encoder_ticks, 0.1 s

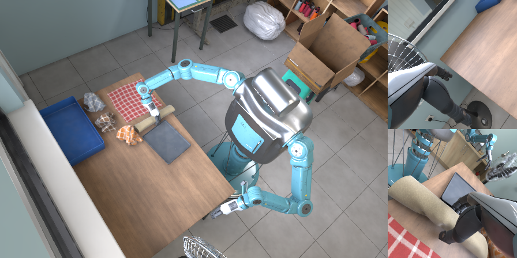R joints 46 64 -43 63 110 -84 -104, 437 -465 20, 0 0 -100, 2 100 0, 56, tips 15 11 124, 21 82 125, 4 82 126. L joints 30 46 -26 125 35 -77 29, 492 230 105, 7 -2 -100, -96 25 -7, 96, tips 15 12 123, 21 -106 124, 5 -106 126. Torso joints 256. Base. Camera 948 261 1505, -39 -31 -87, -78 61 13
2572,2776,1555,2764,3298,1093,870,56,15,11,124,21,82,125,4,82,126,2394,2568,1750,3472,2441,1170,2383,96,15,12,123,21,-106,124,5,-106,126,256,0,0,2048

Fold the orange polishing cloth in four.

2575,2785,1559,2775,3301,1087,879,58,15,10,124,21,84,125,4,84,126,2394,2568,1750,3472,2441,1170,2383,96,16,12,123,21,-106,124,5,-106,126,256,0,0,2048
